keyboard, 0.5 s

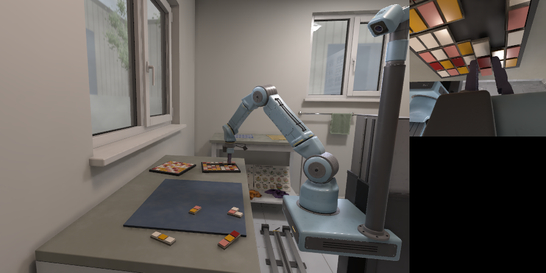R 154 347 1335, 0 100 0, -3 0 100, 23. Base. Camera 386, 0 15 99, 100 -1 0

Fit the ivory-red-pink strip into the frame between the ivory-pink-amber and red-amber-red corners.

> f9 x6
